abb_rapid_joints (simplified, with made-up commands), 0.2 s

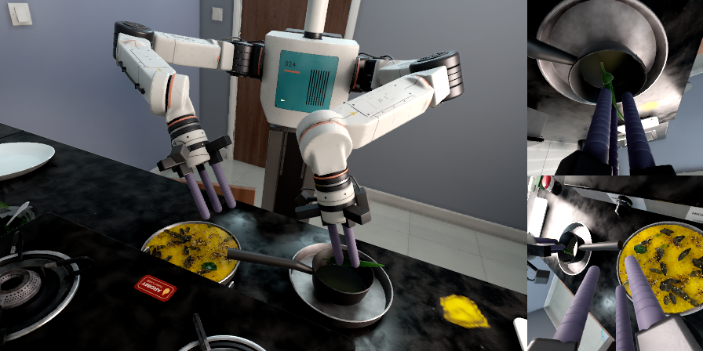R joints 103 48 75 91 96 53 148, 742 -129 133, 37 53 -77, 81 -58 -1, 46. L joints 105 14 64 65 -55 -105 -35, 758 141 79, 14 38 -92, -90 43 4, 20. Torso joints 703. Camera 1270 8 518, -87 -9 -49, -15 98 10
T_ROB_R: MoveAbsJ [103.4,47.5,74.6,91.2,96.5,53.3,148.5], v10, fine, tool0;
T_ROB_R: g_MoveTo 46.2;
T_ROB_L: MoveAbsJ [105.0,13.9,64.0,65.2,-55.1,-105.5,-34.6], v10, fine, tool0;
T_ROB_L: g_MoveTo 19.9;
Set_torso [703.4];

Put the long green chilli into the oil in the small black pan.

T_ROB_R: MoveAbsJ [103.4,47.6,74.6,91.1,96.5,53.3,148.4], v10, fine, tool0;
T_ROB_L: MoveAbsJ [103.5,13.1,63.0,64.6,-56.5,-103.3,-34.7], v150, fine, tool0;
T_ROB_L: g_MoveTo 17.2;
